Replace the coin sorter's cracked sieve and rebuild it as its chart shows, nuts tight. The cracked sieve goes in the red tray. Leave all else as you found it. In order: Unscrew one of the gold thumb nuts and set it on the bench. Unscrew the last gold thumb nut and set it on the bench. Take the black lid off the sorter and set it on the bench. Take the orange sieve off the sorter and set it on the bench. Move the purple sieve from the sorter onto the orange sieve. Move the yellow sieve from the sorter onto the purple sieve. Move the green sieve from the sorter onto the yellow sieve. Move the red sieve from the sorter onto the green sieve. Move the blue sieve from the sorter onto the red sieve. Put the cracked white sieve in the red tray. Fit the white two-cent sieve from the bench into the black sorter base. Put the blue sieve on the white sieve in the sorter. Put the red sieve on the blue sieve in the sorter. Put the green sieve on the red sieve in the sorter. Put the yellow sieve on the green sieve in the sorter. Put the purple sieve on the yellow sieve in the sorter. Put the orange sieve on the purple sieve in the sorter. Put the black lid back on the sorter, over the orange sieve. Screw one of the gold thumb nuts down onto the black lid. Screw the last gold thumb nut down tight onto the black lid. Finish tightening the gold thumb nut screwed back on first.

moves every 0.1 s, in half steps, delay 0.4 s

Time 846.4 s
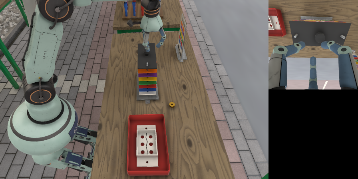C547 R517633441500600500549500587047t500468647i527515646m472516646e436563406

R546570444
R541580448
R534584454498502499500
R528588462
R524592470
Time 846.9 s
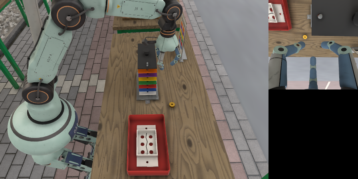C547 R531647422499600501550500587047t500468647i528516646m472516646e447569403

R518596478
R514600485
R508594491
R503584495501502498500
R499564498
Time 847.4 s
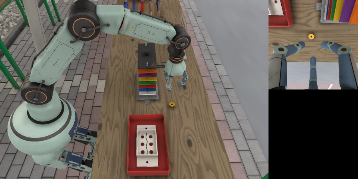C547 R540671411499600500551501586047t500468647i528516646m472516646e458577401

R500542500500500500500
R499522502
R501504502
hold
hold
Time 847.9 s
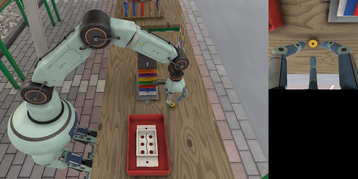C547 R541693410500600500551500586047t500468647i528516646m472516646e466586401

R500508500t500505500i496498500m503498500
R499518498
R499526498t500505500i496498500m504498500
R499530498t500505500i496498500m504498500
R500526500t500505500i496498500
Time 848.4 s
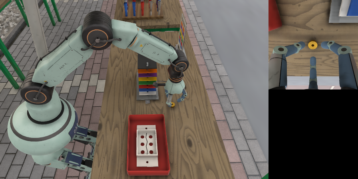C547 R541695410500600500551500586047t500468647i528515646m472516646e467587401

R500520500t500505500i496498500m503498500
R500512500t500505500i496498500m503498500
Rt500505500i496498500m503498500
Rt500505500i496498500m503498500
Rt500501500i496498500m501500500
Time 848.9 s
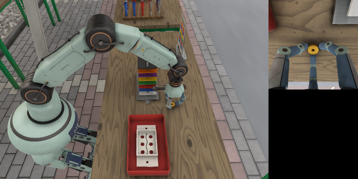C547 R541702409500600500551500586033t500476647i522512646m478513646e469590401

Rt500503498i496497498m504498498
Rt500507496i492494495m509495496
Rt500509496i490494494m511494495
Rt500507497i493495496m508496497
hold
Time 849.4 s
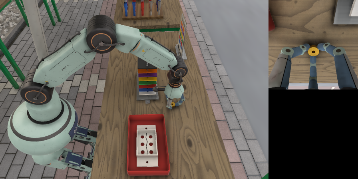C547 R541703409500600500551500586026t500481647i518511647m480511647e470591401

hold
R500484500
R500464500
R500440500
R500420500500498500500i492495496m508495496
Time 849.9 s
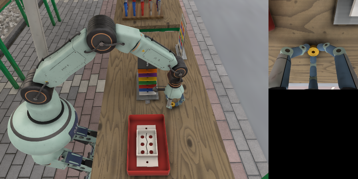C547 R541703409500600500551500586024t500481646i517510646m481511646e470591401

R498410501500484500500t500508497i491494496m509494496
R498408501500464500500t500509496i490494495m510493495
R495406504500442500500i489493495m511493495
R490400507500422500500
R482398510499414502500
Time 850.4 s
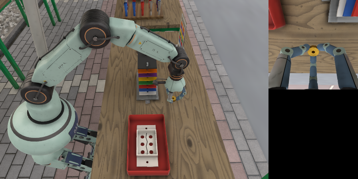C547 R541688409500600500549500587024t500481646i517510646m481511646e465585400

R475402514499414502500
R466404519500412500500
R458410525500412500500
R447416531501412502500
R440426535501412502500
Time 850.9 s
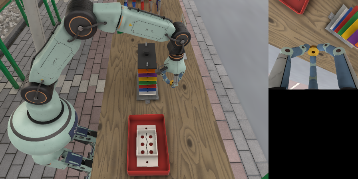C547 R538661411500600500487500599024t500482646i517510646m481511646e456576400

R431440540500412500500
R425458544498416501500
R433486539499426502500
R447510531501440502500
R470522518501460502500
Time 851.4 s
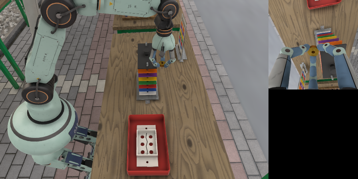C547 R524639419501600500418500557024t500482646i517510646m481511646e441565401

R488524508501474502500
R497518503
hold
hold
hold
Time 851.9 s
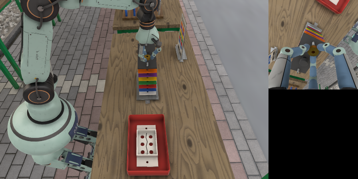C547 R510638427500600500400500505024t500482646i517510646m481510646e429559400

R501502498
R503506495
R503508495
R501510498
R500510500
R500510500
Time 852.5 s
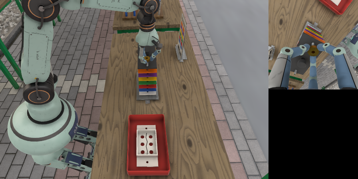C547 R510640427500600500400500502024t500482646i517510646m481510646e429559400

R500510500
R500510500
R500510500
R500510500
R500508500
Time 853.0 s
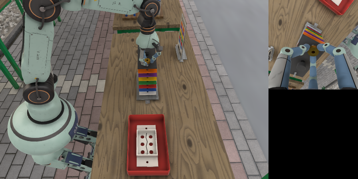C547 R510643427500600500400500502024t500482646i517510646m481510646e430559400

hold
hold
hold
R500500500500544500500
R500500500499590498500i491492495
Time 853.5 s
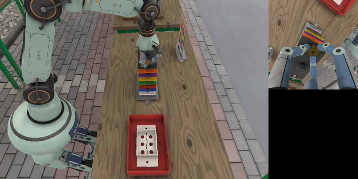C547 R510645427500600500400500502024t500482646i517510646m481510646e431559401

R500500500499608498500
R500498500500610500500
R500498500500608500500
R500498500500608500500i489494495m510492495
R500498500502608499500
R502498499500608500500
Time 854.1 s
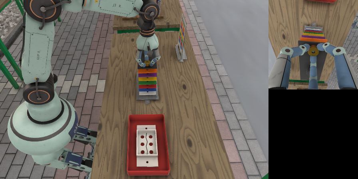C547 R510646427500600500415500553024t500482646i518509646m481511646e430559401

R502498499500610500500i488494494m508491495
R502498499499608498500
R500498500499610498500
R502498499500608500500
R501498498500610500500
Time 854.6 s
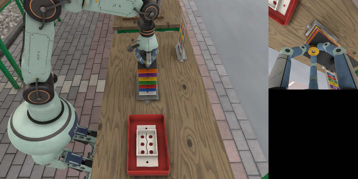C547 R510646427500600500500500600024t500482646i518509646m482512646e431559401

R501498498500610500500
R501498498499610498500
R501498498499608498500
R499498498502608499500
R499498498502608499500
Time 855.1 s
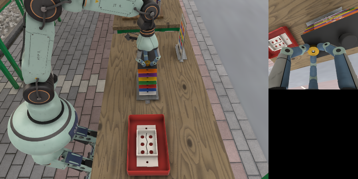C547 R510646427500600500586500552024t500481646i518509646m482511646e431559401

R499498498500608500500i487495494m507491495
R499498498500608500500
R499498498500610500500
R498498499500608500500
R498498499500608500500
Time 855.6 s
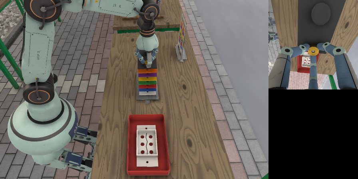C547 R510646427500600500588500453024t500481646i518509646m482510645e430559401

R498496499500610500500
R498496499498608501500
R498498501498610501500
R498498501500610500500
R496496501500602500500
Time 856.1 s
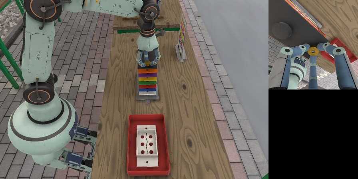C547 R510646427500600501507501400024t500481646i517510646m481510645e430559401

R496496501500564500500i489494495
R498496501500522500500
hold
hold
R498500501500500500500
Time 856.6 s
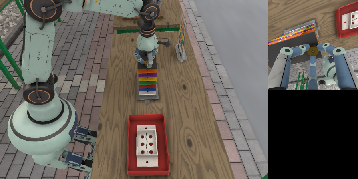C547 R510646427500600500419500441024t500481646i517510646m481509645e431559401

hold
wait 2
R500500500
Ri490493495m509493496
hold
hold
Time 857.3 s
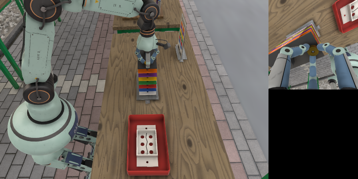C547 R510646427500600500414500449024t500481646i517510646m481509645e430559401

R498498501500498500500t500507497i493495496m507495497
R497496503500488500500t500502499i498499499m502499499
R497496503500450500500t500499500i501501500m499501500
R499498502500410500500t500497500i502502500m497502500
R498498501500392500500t500494500i504502500m495503500
R500500500500388500500t500493500i506503500m496503501
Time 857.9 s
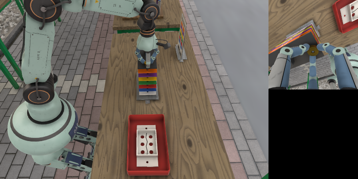C547 R510646427500600500415500448024t500480646i517510646m481509646e430559401

R500500500500388500500t500495500i504502500m498502501
R500500500498388501500t500498500
R500500500498390501500m500501500
R500500500501388502500
R500500500501388502500
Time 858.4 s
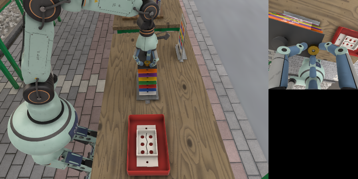C547 R510645427500600500485500401037t500473647i522513646m476512646e430559401

R500500500500386500500
R500500500500386500500
R500500500500388500500
R502500499500390500500
R500500500500388500500
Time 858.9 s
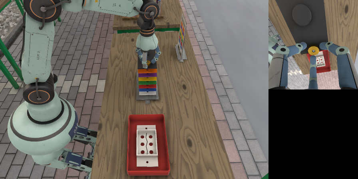C547 R510645427500600500578500438039t500472647i523514646m476513646e430559401

R500500500498388501500
R500500500498388501500
R500500500501388502500
R500500500501388502500
R500500500500388500500
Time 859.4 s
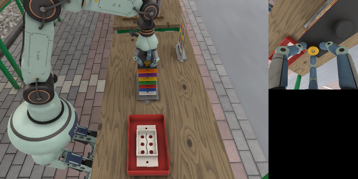C547 R510645427500600500593500537039t500472647i523514646m476513646e430559401

R500500500500388500500
R500500500500388500500
R500500500500388500500
R500500500500390500500
R500500500500388500500
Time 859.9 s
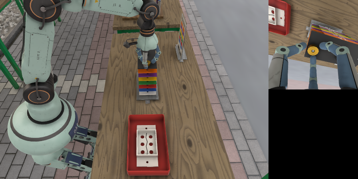C547 R510645427500600500514500599039t500472647i523514646m476513646e430559401

R500500500500388500500
R500500500500388500500
R500500500500386500500
R500500500500394500500
R500500500499434498500
